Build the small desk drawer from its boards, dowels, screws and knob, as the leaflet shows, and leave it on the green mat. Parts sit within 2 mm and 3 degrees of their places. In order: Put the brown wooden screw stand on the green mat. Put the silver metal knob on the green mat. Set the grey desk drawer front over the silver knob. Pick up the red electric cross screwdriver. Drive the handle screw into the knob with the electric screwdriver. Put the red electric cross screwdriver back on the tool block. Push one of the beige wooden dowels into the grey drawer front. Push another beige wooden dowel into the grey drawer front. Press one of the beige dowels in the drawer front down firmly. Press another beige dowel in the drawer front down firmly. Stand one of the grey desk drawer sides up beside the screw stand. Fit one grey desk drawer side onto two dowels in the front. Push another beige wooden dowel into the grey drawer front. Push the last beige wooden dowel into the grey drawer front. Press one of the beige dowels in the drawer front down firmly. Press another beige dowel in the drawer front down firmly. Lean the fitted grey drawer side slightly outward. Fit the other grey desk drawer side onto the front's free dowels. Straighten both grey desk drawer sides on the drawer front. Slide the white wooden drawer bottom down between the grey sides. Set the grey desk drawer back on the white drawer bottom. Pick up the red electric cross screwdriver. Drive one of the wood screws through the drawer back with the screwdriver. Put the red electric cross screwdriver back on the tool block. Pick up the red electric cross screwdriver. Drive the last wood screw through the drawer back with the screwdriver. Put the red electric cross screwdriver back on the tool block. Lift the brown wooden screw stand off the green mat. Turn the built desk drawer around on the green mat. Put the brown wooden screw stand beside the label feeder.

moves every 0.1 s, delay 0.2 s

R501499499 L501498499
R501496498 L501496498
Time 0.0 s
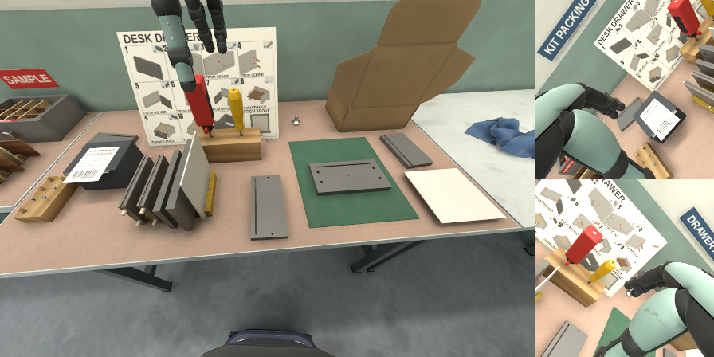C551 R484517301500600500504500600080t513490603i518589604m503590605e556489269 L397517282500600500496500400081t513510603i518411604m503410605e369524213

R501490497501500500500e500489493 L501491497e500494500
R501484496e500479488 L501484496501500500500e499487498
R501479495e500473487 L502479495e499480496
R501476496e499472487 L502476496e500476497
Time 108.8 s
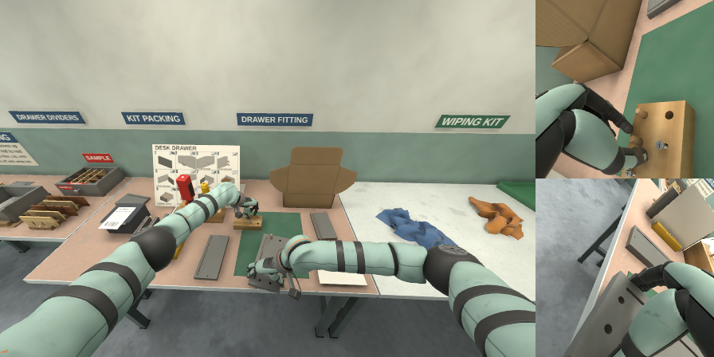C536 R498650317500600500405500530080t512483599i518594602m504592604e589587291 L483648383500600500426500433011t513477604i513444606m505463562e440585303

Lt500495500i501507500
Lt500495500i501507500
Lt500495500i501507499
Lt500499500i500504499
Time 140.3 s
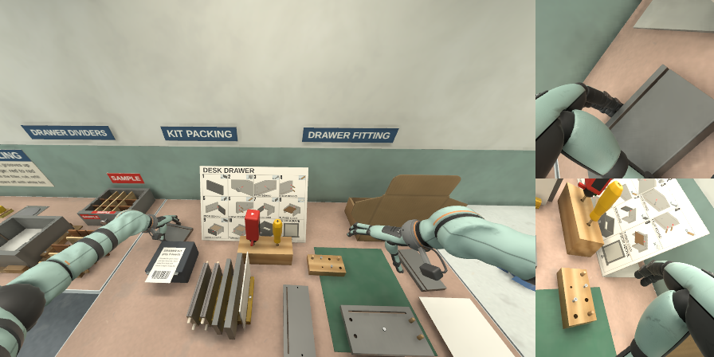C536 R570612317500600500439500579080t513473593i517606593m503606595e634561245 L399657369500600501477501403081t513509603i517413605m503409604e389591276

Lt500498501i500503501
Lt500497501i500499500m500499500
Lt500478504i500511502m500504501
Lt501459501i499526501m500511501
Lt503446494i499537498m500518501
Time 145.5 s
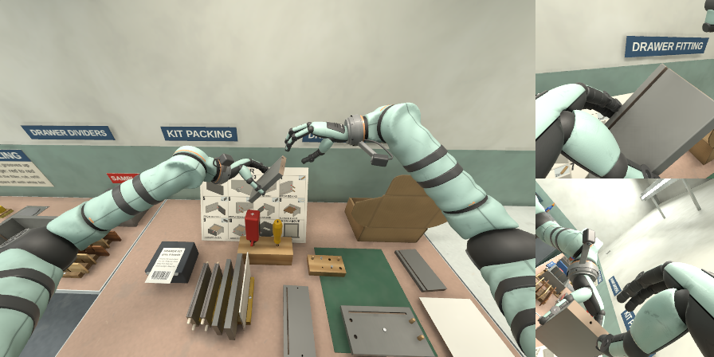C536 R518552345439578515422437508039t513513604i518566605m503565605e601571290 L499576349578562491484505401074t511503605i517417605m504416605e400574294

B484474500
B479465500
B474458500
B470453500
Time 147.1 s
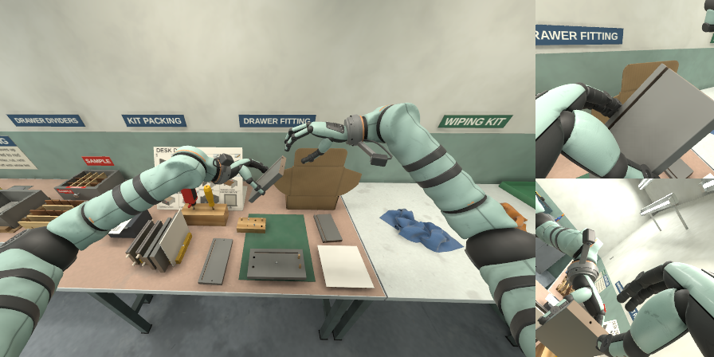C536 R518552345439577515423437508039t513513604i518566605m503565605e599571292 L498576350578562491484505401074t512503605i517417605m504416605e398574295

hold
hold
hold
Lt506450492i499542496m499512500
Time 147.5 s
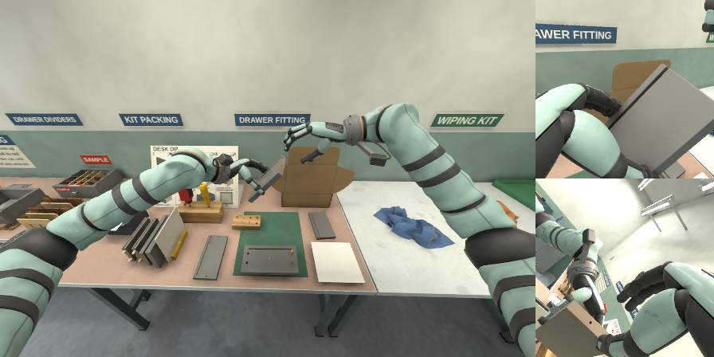C536 R518552345439578515422437508039t513513604i518566605m503565605e600571291 L498576350578562491484505401074t512503605i517417605m504416605e399574295

hold
hold
hold
hold
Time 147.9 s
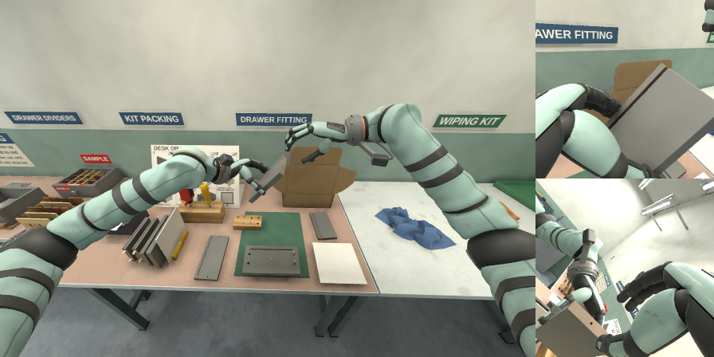C536 R518552345439578515422437508039t513513604i518566605m503565605e601571290 L499576349578562491484505401074t514503605i517417605m503416605e400574294

R492507502499500499500
R485515504497500499500
R479524505 Lt502450492m501511500
R476529505498500500500
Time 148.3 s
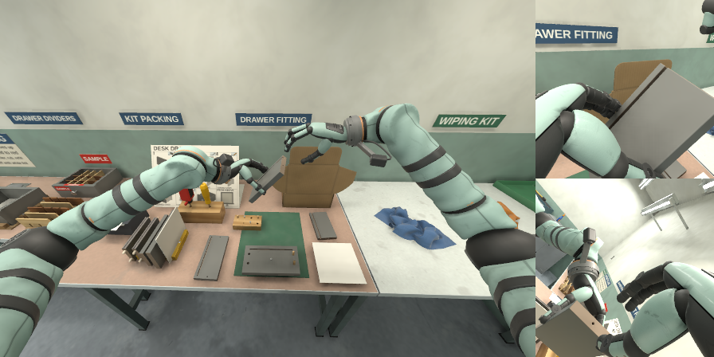C536 R517553345439578515422438509039t513513604i518566605m503565605e600571291 L499576349578562491484505401074t514503605i517417605m503416605e400574294

R481523503
R488514501
R494506499
hold
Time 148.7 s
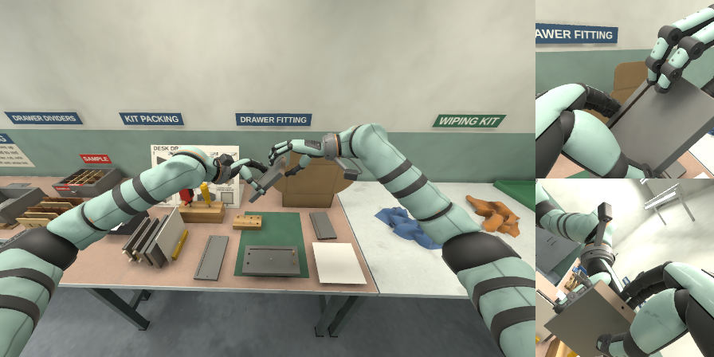C536 R508565348440579511422438511039t513513604i518566605m503565605e594577292 L499576349578562491484505401074t513503605i517417605m503416605e400574294

hold
hold
Lt502451492
hold
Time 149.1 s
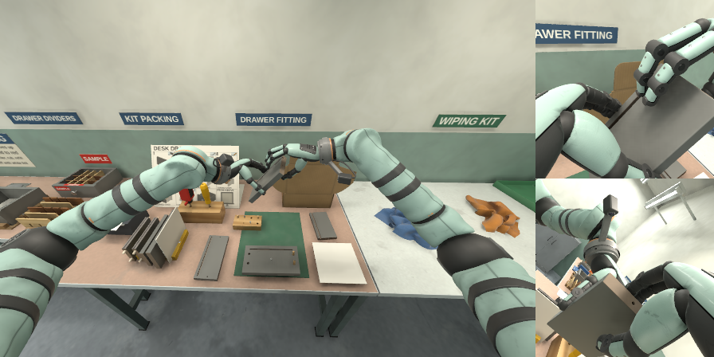C536 R507567348440579512422439511039t513513604i518566605m503565605e593578293 L499576349578562491484505401074t513503605i517417605m503416605e400574294

Rt500505500i500495500m500495500
hold
Rm500495500
Rt500504500i500496500m500495500
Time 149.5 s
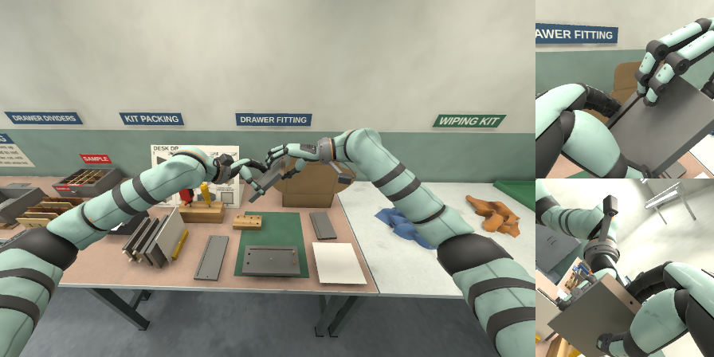C536 R507567348440579512422439511035t513515604i518563605m503563605e593578293 L499576349578562491484505401074t512503605i517417605m503416605e400574294

Rt500504500i500496500m500496500
Ri500496500m500495500
Rt500504500i500496500m500495500
Rt500504500i500496500m500495500
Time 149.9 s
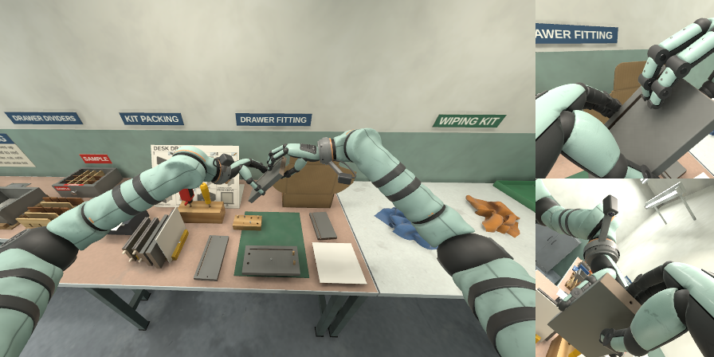C536 R507567348440579512422439511025t513520604i518558605m503557605e593578293 L499576349578562491484505401074t511503604i517417605m503416605e400574294

Rt500504500i500496500m500495500
Rt500504500i500496500m500495500
Rt500504500i500496500m500495500
Rt500504500i500496500m500501500
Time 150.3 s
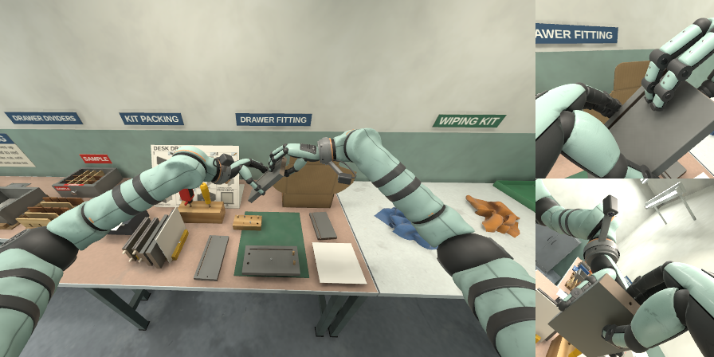C536 R507567348440579512422439511015t513524604i518553605m503551605e593578293 L499576349578562491484505401074t511503604i517417605m503416605e400574294

Rt500499500i500496500m500501500 Lt505451493i500543495
Rt500501500i500498500m500499499
Rt500506499i500497499m500496499
Rt500511497i500495498m500495499
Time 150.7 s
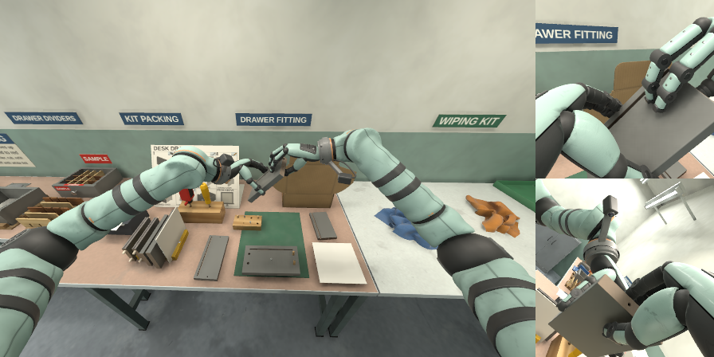C536 R507566348440579512422438511012t513525605i518550606m503551606e593578293 L499576349578562491484505401074t511503604i518417605m504416605e400574294

Rt501514496i500493497m501495498
Rt501512496
Rt501513496i499492497m500494498
Rm500494498
hold
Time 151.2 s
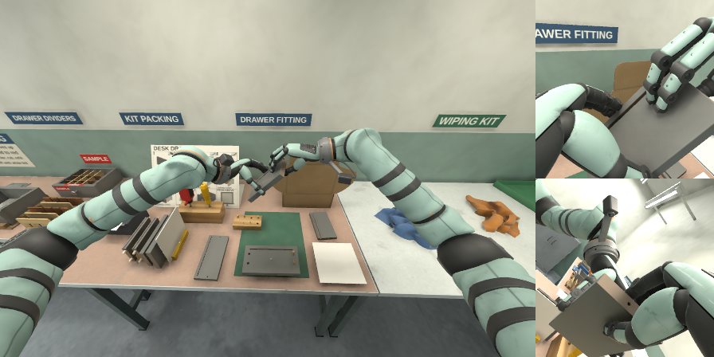C536 R507566348440579512422438511009t513527605i518549605m503549606e593578293 L499576349578562491484505401074t511503604i519417605m504416605e400574294

Lt506451493i498543495
hold
Rt500506498i500496499m500497499 Lt503474500i499522501m500506500
Rt501500500i501500500m499500500 Lt499500500i501500500m501500500
Rt500499500i500501500m500501500 Lt499501500i501499500m500499500
Rt500499500i500502500m500502500 Lt499501500i501499500m500498500
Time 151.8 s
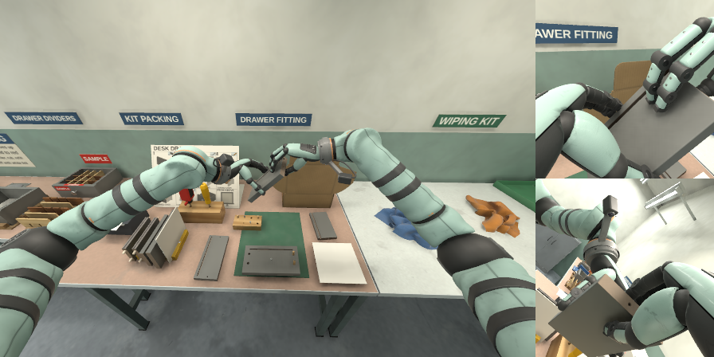C536 R507566348440579512422438511010t513527605i518550605m503550606e593578293 L499576349578562491484505401075t512504604i518417605m504416605e400574294

Rt500498500i499502500m501502500 Lt500500501i500499500m500498500
Rt500498500i500503500m500503500 Lt500501500i500498500m500497500
Rt500493500i500508500m500509500 Lt501508497i500492497m500492497
Rt500488499i500513500m500514499 Lt501513494i499488494m500487494
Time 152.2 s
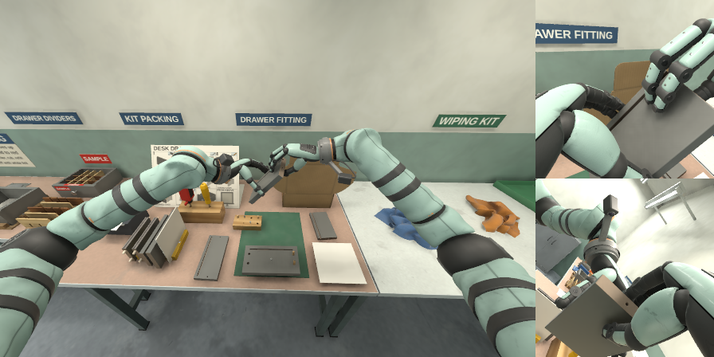C536 R507567348440579512422439511015t513524605i518552605m503552606e593578293 L499576349578562491484505401081t511507604i519414605m504413605e400574294

Rt500490499 Lt502517491i499484490m500484490
Rt499494500m500506500 Lt501514492
Rm500502500 Lm499494496
Li500497498
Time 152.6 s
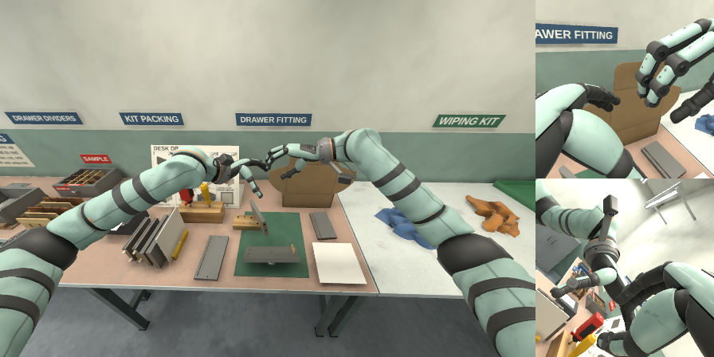C536 R507567348440579512422439511038t513514604i518564605m503565605e593578293 L499576349578562491484505401081t513521598i518400597m504398598e400574294

hold
hold
Lt499500499
Lt500500499
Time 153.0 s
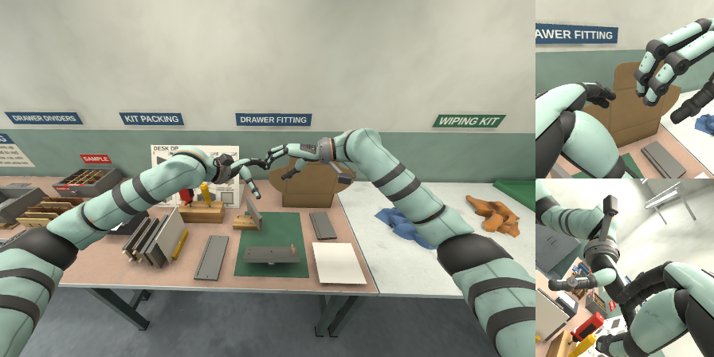C536 R507567348440579512422439511040t512513605i518565605m503566605e593578293 L499576349578562491484505401081t513527595i518395594m503395595e400574294

hold
hold
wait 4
L495495499
L486489500
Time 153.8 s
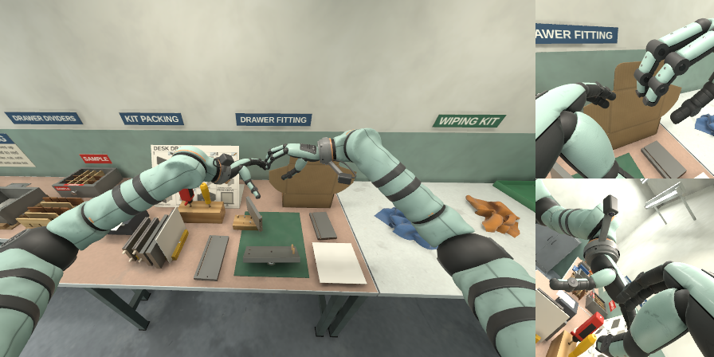C536 R507567348440579512422439511040t512513605i518565605m503566605e593578293 L499576349578562491484505401081t513527593i518395594m503395595e400574294

L477494500501499505500
L471511498501498511500
L470527497500498515500
L473534497500497517500
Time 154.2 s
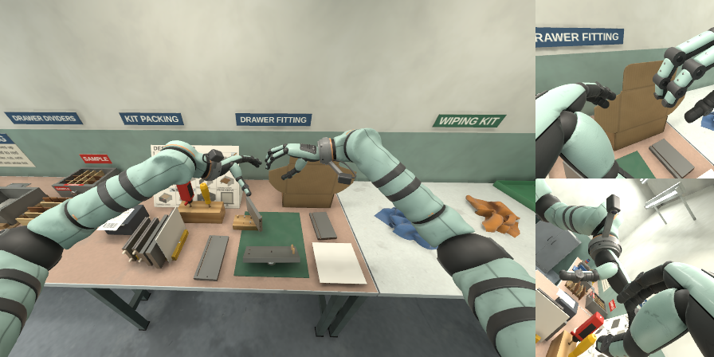C536 R507567348440579512422438511040t512513605i518565605m503566605e593578293 L491575350574566492485505401081t513527593i518395594m503395595e396571292

R502502498500499497500 L476537497501497518500
R506509495499499493500 L479538496501497518500
R509517492498498489500 L485539493500497518500
R511524489497497486500 L493542490501497517500
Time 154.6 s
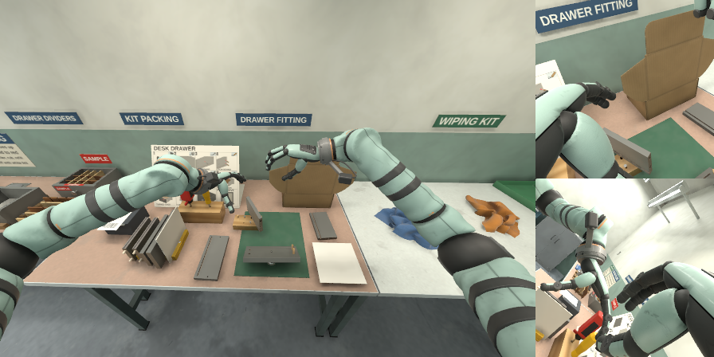C536 R508568348442581511420441510040t512513605i518565605m503566605e594578293 L479591349556583496488503401081t513527593i518395594m503395595e390570288

R513528488497497483500 L502543488501498516500
R513529488497497482500 L511543486500498515500
R513529488496496482500 L515544484500497515500
R513530488496496482500 L517544483501498515500
